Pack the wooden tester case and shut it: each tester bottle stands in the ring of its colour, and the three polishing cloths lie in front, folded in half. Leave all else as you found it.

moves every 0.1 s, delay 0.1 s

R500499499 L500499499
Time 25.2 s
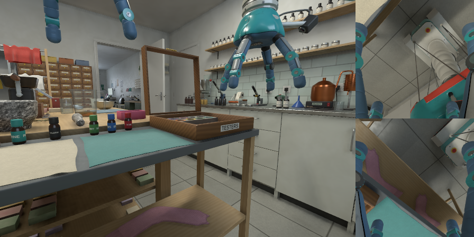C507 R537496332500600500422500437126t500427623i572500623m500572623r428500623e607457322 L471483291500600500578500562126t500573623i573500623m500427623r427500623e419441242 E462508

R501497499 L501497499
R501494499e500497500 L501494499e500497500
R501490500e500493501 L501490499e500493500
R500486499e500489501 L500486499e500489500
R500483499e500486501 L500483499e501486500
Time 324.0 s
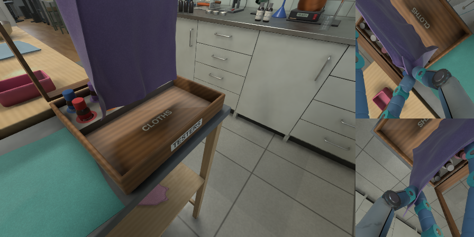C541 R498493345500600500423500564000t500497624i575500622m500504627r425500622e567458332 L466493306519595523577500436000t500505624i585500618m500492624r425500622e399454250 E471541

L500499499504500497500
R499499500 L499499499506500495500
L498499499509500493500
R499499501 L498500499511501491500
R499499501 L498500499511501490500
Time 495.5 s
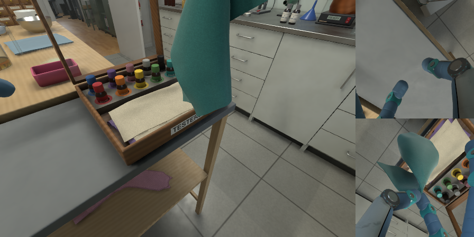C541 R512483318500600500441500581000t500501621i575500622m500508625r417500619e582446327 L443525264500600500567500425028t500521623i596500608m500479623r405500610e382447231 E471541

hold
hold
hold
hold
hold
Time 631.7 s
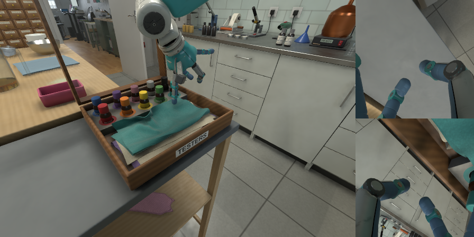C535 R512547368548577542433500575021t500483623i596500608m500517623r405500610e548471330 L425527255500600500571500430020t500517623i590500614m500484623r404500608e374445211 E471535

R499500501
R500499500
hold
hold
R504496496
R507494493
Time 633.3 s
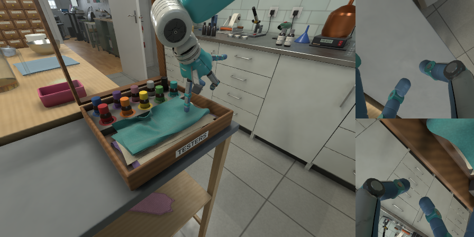C535 R521550361548576544433500574021t500483623i596500608m500517623r405500610e556470332 L425527255500600500571500430020t500517623i590500614m500484623r404500608e374445212 E471535

R503500498
R504499497
R504499496
R505499495
R505498495
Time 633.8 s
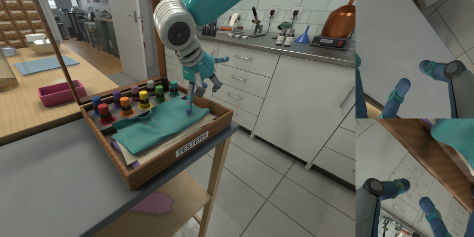C535 R522551360548576544433500574021t500483623i596500608m500517623r405500610e557470332 L425527255500600500571500430020t500517623i590500614m500484623r404500608e374445212 E471535

R505498496
R505498496
R505499496
R504499496
R503499497
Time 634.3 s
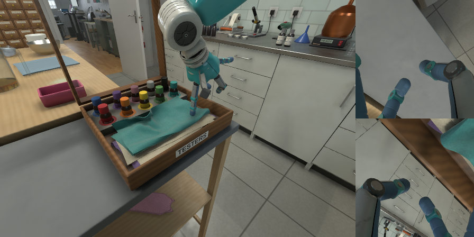C535 R525551358548576544433500574021t500483623i596500608m500517623r405500610e560469332 L425527255500600500571500430020t500517623i590500614m500484623r404500608e374445212 E471535

R502498498
hold
hold
hold
R501500499
hold
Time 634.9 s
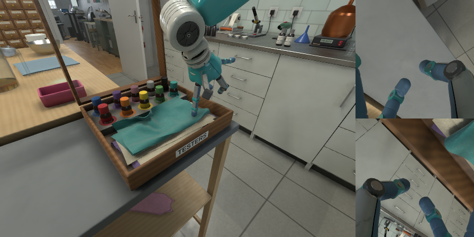C535 R526551357548576544433500574021t500483623i596500608m500517623r405500610e560469332 L425527255500600500571500430020t500517623i590500614m500484623r404500608e374445212 E471535

R502500498
R502500497
R503499496
R504499496
R504499496
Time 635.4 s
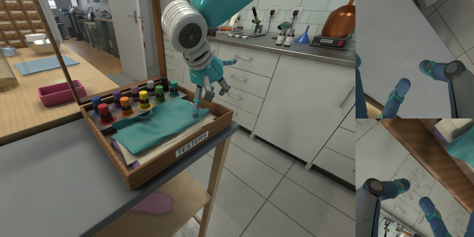C535 R527551356548576544433500574021t500483623i596500608m500517623r405500610e561469332 L425527255500600500571500430020t500517623i590500614m500484623r404500608e374445212 E471535

R505499495
R505498495499500500500
R504498496
R502498497
hold
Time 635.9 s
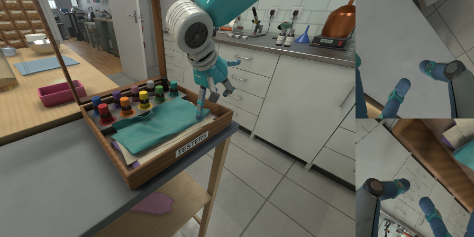C535 R529551354548577543433500574021t500483623i596500608m500517623r405500610e563469332 L425527255500600500571500430020t500517623i590500614m500484623r404500608e374445212 E471535

R501499499
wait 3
R501499498
R503499497
R504499496
R504499496
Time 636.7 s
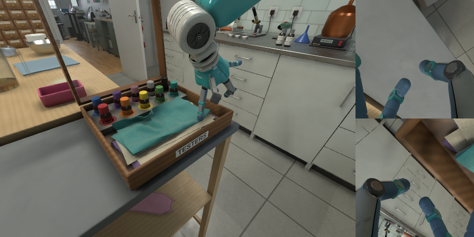C535 R530552353548577543433500574021t500483623i596500608m500517623r405500610e563469332 L425527255500600500571500430020t500517623i590500614m500484623r404500608e374445212 E471535

R503499495
R503498495
R503496497
R502494499
R500490499
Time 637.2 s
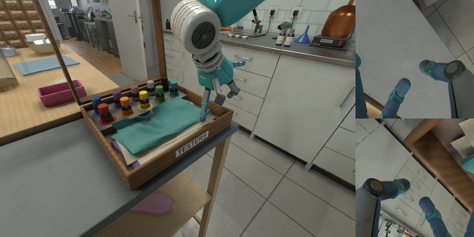C535 R531551352548577543433500574021t500483623i596500608m500517623r405500610e565468332 L425527255500600500571500430020t500517623i590500614m500484623r404500608e374445212 E471535

R497486498
R491485497
R484485495e485491499
R474488491e477496499
R465491488e468503498
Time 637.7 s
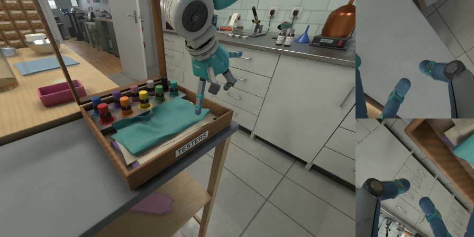C535 R526544350548577543433500574021t500483623i596500608m500517623r405500610e562464332 L425527255500600500571500430020t500517623i590500614m500484623r404500608e374445212 E471535

R459495486e461505496
R455497484
R454500482
R455501482
R460503483
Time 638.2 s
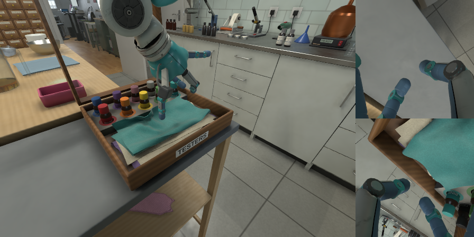C535 R503543342548577543433500574021t500483623i596500608m500517623r405500610e543468329 L425527255500600500571500430020t500517623i590500614m500484623r404500608e374445212 E471535

R466505485
R476508488
R484509491
R491509494
R495509496
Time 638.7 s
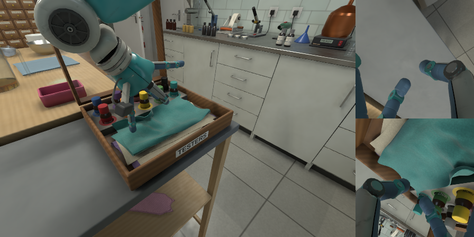C535 R488548335548577543433501574021t500483623i596500608m500517623r405500610e527474323 L425527255500600500571500430020t500517623i590500614m500484623r404500608e374445212 E471535

R499507498
R500505498
hold
hold
hold
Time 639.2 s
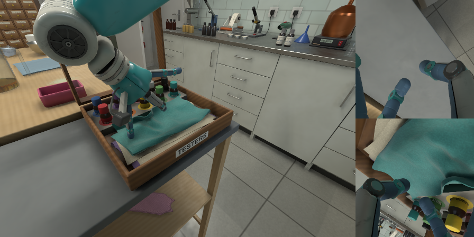C535 R487551334548577543433500574021t500483623i596500608m500517623r405500610e525477321 L425527255500600500571500430020t500517623i590500614m500484623r404500608e374445212 E471535

hold
hold
R501499499
hold
R501500500
hold
R500498499
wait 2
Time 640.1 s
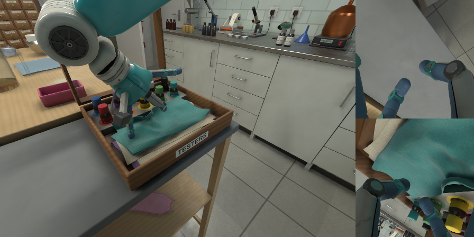C535 R487551334548577543433500574021t500483623i596500608m500517623r405500610e526477322 L425527255500600500571500430020t500517623i590500614m500484623r404500608e374445212 E471535

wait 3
R501499498
R501499496
R501499495
R501498494
R501498494
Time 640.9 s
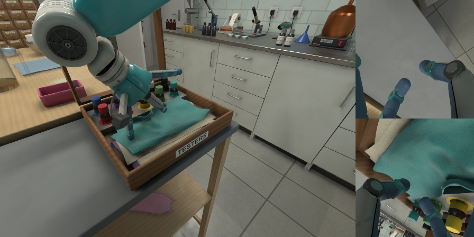C535 R487551333548577543433500574021t500483623i596500608m500517623r405500610e525477321 L425527255500600500571500430020t500517623i590500614m500484623r404500608e374445212 E471535

R501498494
R501499494
R501499495
hold
hold
